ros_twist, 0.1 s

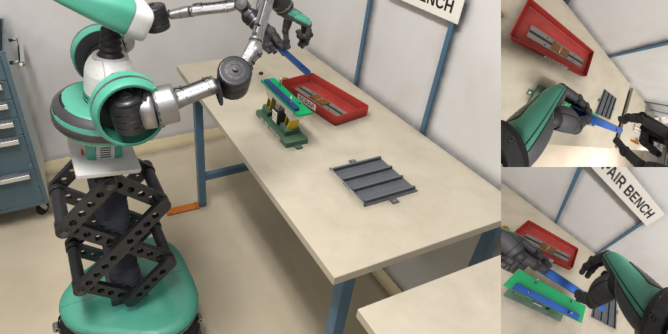R 645 -15 1182, 0 1 -100, 100 -1 0, 32, tips 15 23 124, 24 70 125, 6 70 125, -10 40 66, -22 39 60. L 646 71 1138, -2 -98 -17, -65 -12 75, 0, tips 15 -41 123, 23 -52 125, 6 -57 125, -10 -43 56, -22 -42 51. Base. Camera -112 -1315 1750, 34 74 -58, 91 -41 2

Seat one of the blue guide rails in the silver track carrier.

right_twist: {linear: {x: -0.004, y: 0.008, z: -0.043}, angular: {x: 0.00, y: 0.00, z: 0.00}}
right_gripper: {position: 0.032}
right_thumb: {thumb_x: 0.000, thumb_y: 0.000, thumb_z: 0.000}
right_index: {index_x: 0.000, index_y: 0.000, index_z: 0.000}
right_middle: {middle_x: 0.000, middle_y: 0.000, middle_z: 0.000}
right_ring: {ring_x: 0.000, ring_y: 0.000, ring_z: 0.000}
right_little: {little_x: 0.000, little_y: 0.000, little_z: 0.000}
left_twist: {linear: {x: -0.004, y: 0.000, z: 0.001}, angular: {x: -0.02, y: 0.15, z: 0.04}}
left_gripper: {position: 0.000}
left_thumb: {thumb_x: 0.000, thumb_y: 0.000, thumb_z: 0.000}
left_index: {index_x: 0.000, index_y: 0.000, index_z: 0.000}
left_middle: {middle_x: 0.000, middle_y: 0.000, middle_z: 0.000}
left_ring: {ring_x: 0.000, ring_y: 0.000, ring_z: 0.000}
left_little: {little_x: 0.000, little_y: 0.000, little_z: 0.000}
cmd_vel: {linear: {x: 0.000, y: 0.000}, angular: {z: 0.00}}
